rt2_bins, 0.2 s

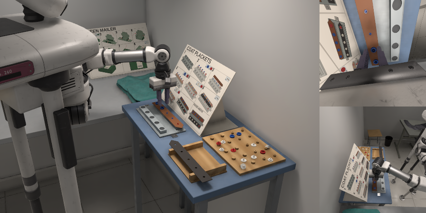R 719 46 64, 1 -1 -100, -95 31 -1, 25. Camera -254 -898 741, 63 63 -46, 70 -71 -1

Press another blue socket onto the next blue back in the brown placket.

0 118 99 136 128 128 128 198
